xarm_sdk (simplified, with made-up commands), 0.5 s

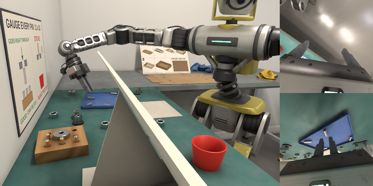R 411 -456 851, -27 42 -87, -85 -53 0, 18. L 303 463 960, 0 0 -100, 0 100 0, 110. Base. Camera 882 324 1096, -69 -67 -28, -70 71 3
right.set_servo_cartesian([411.3, -456.1, 850.7, 179.8, 29.9, -57.9])
right.set_gripper_position(136)
left.set_servo_cartesian([302.9, 462.8, 960.0, -180.0, 0.0, -180.0])
left.set_gripper_position(850)
base.move(0.0, 0.0, 0.0)

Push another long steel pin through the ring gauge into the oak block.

right.set_servo_cartesian([413.6, -460.8, 828.5, 179.8, 29.9, -57.5])
left.set_servo_cartesian([303.0, 462.8, 959.9, -180.0, 0.0, -180.0])
base.move(0.1, 0.0, 0.0)
